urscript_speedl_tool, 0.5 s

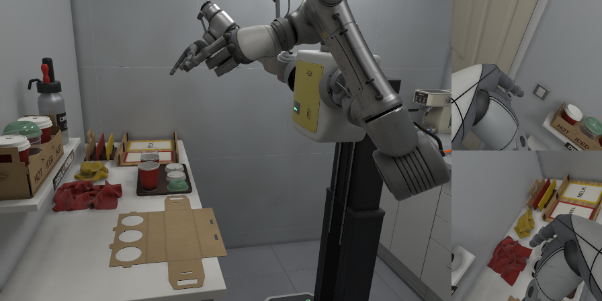R -174 129 1364, -50 62 -60, -49 37 79, 74, tips 9 -10 133, 17 112 134, 6 47 80, -11 44 71. L -37 62 747, -74 52 42, 51 2 86, 74, tips 9 10 133, 16 -112 134, 6 -47 80, -11 -43 72. Base. Camera 1505, 1 31 95, 100 -2 0

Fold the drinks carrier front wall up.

speedl(in_tool([-0.196, -0.122, 0.185, 0.78, -0.28, 1.18]), a=5) # right
rq_move(73) # right
set_thumb([0.000, 0.000, 0.000]) # right
set_index([0.000, 0.000, 0.000]) # right
set_middle([0.000, 0.000, 0.000]) # right
set_ring([0.000, 0.000, 0.000]) # right
speedl(in_tool([0.000, 0.000, 0.001, 0.00, 0.00, 0.00]), a=5) # left
rq_move(74) # left
set_thumb([0.000, 0.000, 0.000]) # left
set_index([0.000, 0.000, 0.000]) # left
set_middle([0.000, 0.000, 0.000]) # left
set_ring([0.000, 0.000, 0.000]) # left
set_base([0.000, 0.000, 0.000])
